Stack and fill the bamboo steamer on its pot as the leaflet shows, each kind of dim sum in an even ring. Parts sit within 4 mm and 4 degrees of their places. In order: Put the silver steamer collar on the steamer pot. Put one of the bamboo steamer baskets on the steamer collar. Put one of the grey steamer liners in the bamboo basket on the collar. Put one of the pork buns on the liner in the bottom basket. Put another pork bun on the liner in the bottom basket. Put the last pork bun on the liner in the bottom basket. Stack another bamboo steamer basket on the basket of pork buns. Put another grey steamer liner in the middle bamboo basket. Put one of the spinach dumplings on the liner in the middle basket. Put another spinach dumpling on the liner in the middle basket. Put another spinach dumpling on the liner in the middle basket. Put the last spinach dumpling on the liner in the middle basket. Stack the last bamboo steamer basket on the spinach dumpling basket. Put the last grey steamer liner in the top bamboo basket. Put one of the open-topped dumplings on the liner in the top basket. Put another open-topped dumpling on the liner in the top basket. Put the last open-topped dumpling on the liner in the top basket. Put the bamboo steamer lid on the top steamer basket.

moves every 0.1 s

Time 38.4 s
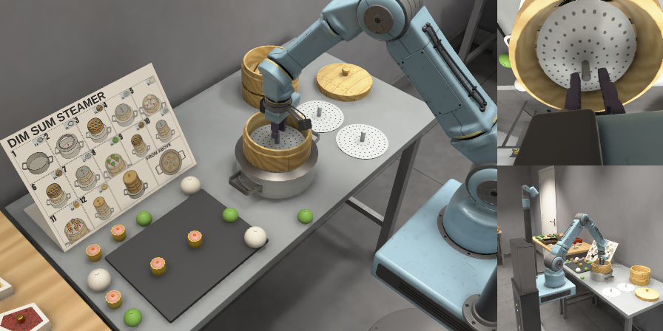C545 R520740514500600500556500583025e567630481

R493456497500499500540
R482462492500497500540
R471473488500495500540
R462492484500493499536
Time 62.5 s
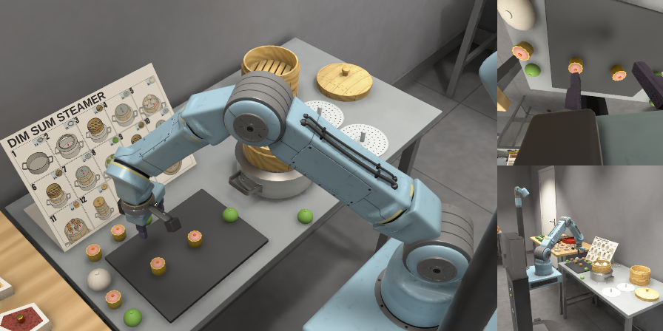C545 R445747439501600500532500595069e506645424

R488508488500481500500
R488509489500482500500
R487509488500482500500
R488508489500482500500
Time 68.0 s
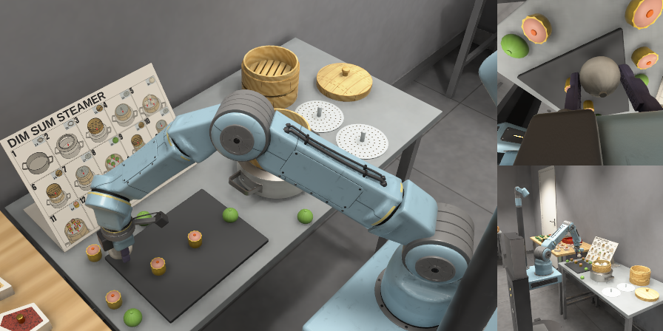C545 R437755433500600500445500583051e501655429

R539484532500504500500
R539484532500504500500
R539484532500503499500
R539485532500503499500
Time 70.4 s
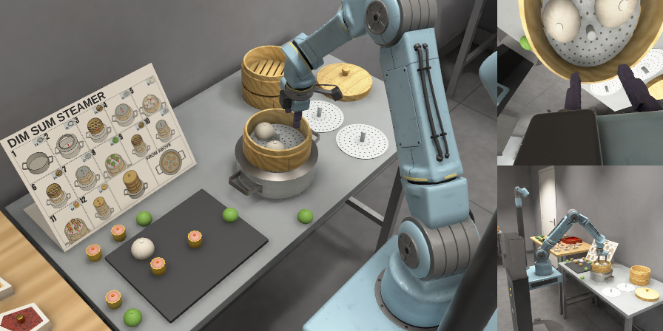C545 R532730513500600500472500596051e566624463

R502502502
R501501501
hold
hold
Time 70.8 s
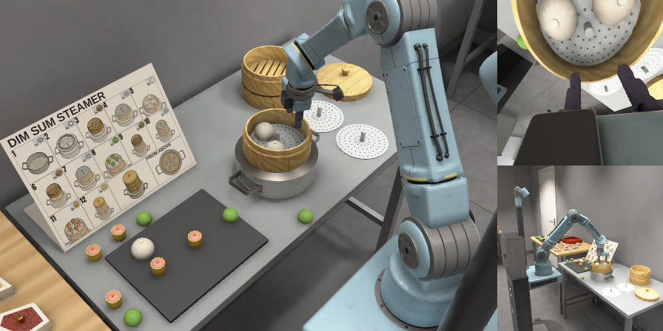C545 R533730513500600500472500596051e567624464

hold
R491498492500500499518
R480496484
R469497475
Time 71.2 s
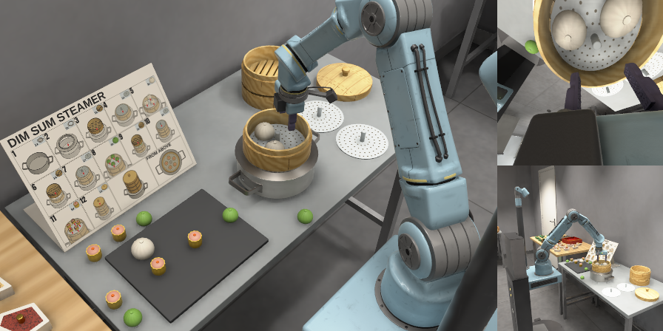C545 R527729509501600500472500596065e564624462

R464499469
R460501466
R459503465
R459504466
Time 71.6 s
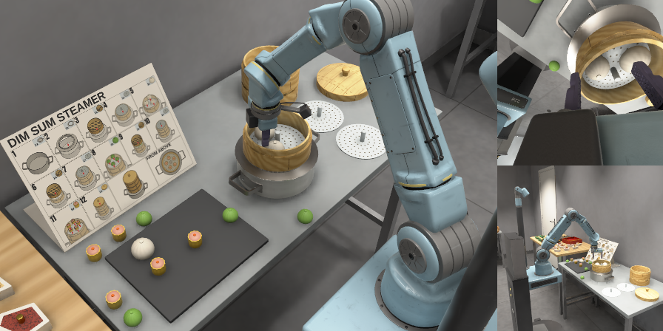C545 R510730494501600500472500596069e555622456

R459505465
R460510466
R462515468
R462517468
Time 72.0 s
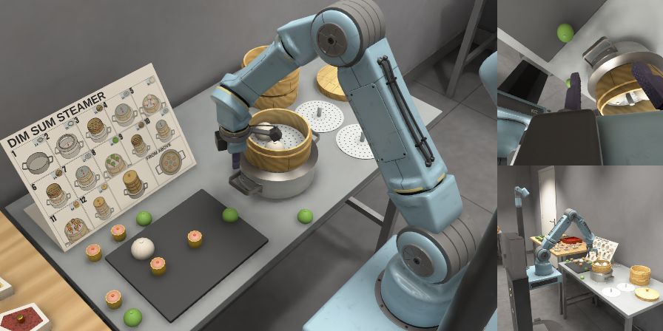C545 R493735479501600500472500596069e543625451

R461518467
R462518468
R462519468
R461519467
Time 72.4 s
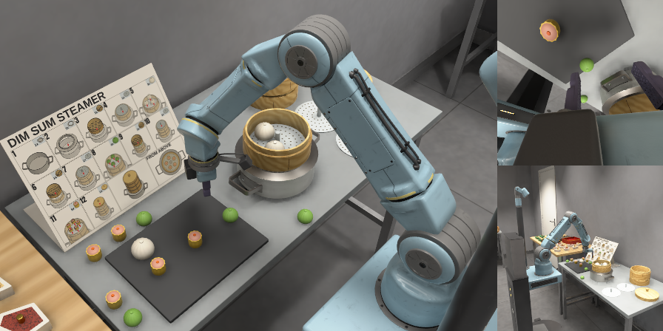C545 R478742467501600501472500596069e529631446

R462518468500501500500
R463518469
R462518468
R461519467
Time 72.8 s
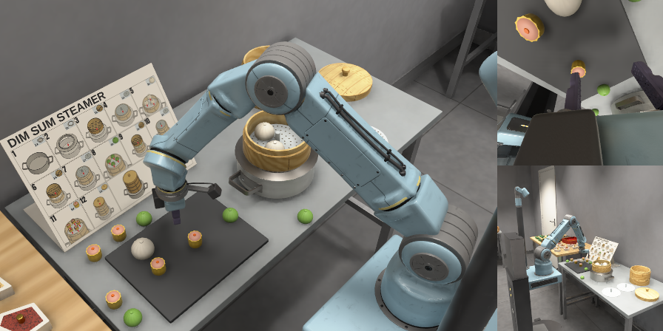C545 R460751451501600501473500596069e515640439

R464518469
R471516475
R479513482
R489508491
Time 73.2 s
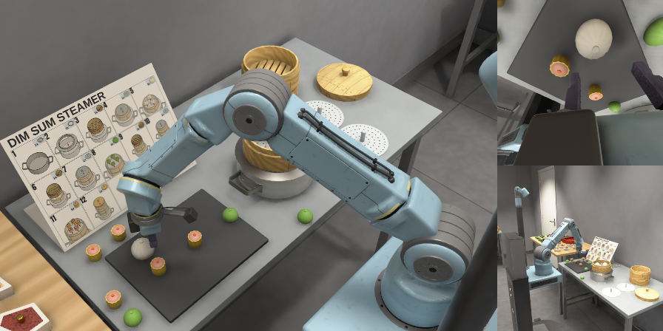C545 R448757441501600501473499596068e506649432

R494505495
R497502498
hold
hold
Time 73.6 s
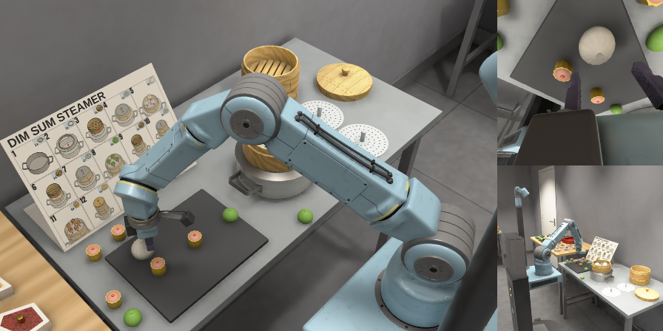C545 R447758440501600501473499596069e505650432

R493505498
R487511496
R488518496
R492520498499500501500
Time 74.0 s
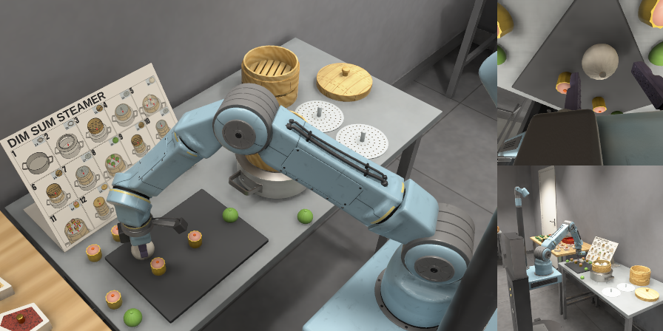C545 R443763438501600501473500596069e501655431

R496519499
R498515499500500500500
R500510499
R500507500500500500490
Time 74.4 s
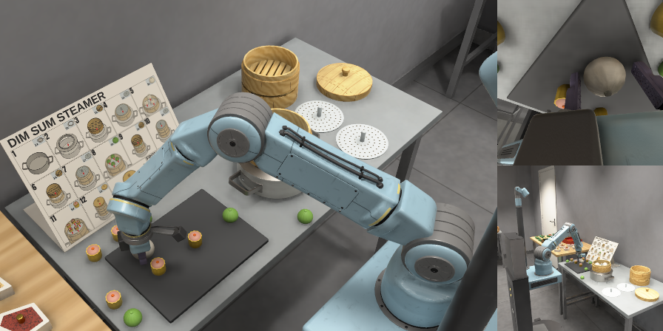C545 R442769438501600500473500596069e499661431

R500504502
R499501502
hold
R500500501
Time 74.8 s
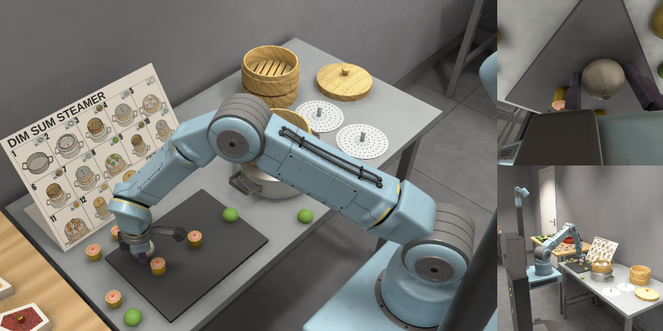C545 R442770439500600500473500596059e499661432

R500500501500500500495
hold
hold
hold
R500500500500500500497
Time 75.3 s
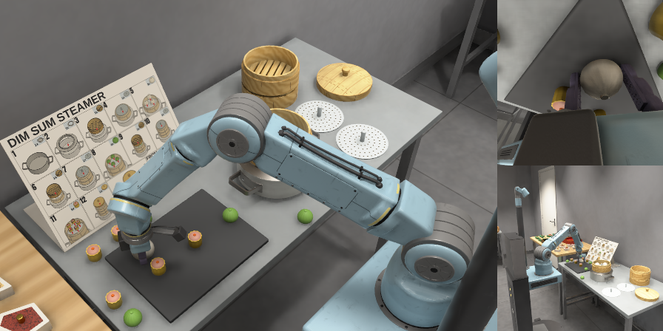C545 R442770439500600500473500596054e499662432

hold
hold
hold
hold
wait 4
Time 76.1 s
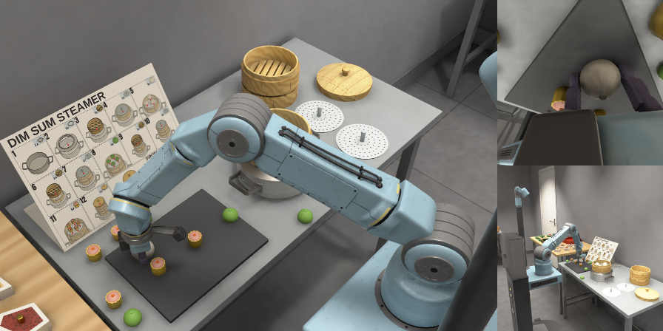C545 R442770439500600500473500596051e499662432

R501491500
R502480501501500500500
R508470507
R517468513
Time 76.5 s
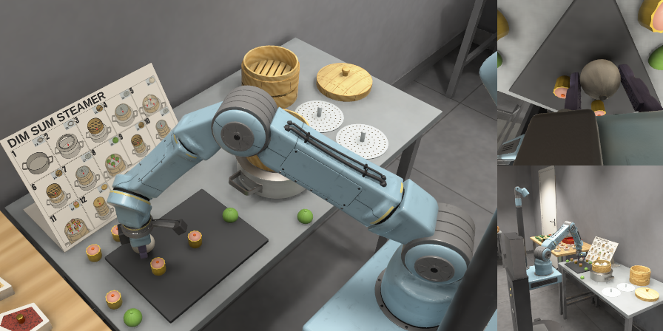C545 R443764439500600501473499596051e502655432

R528470523
R536475529
R540479532
R541480532
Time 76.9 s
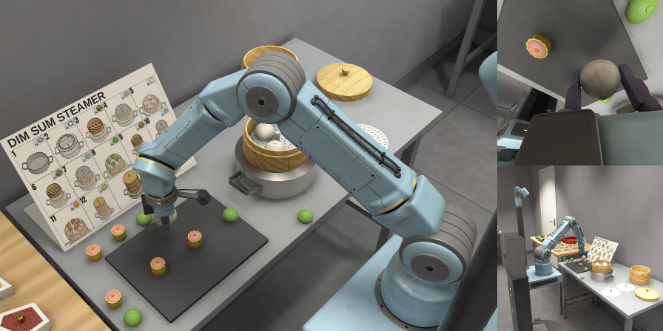C545 R458751452500600501473499596051e513642439

R540480532
R541479534
R541479533
R541479533
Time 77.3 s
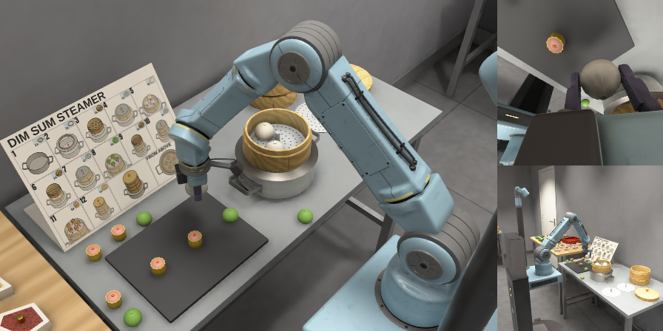C545 R473743464500600501473499596051e528632446

R539480532
R539480532
R540480532e530485506
R541480533
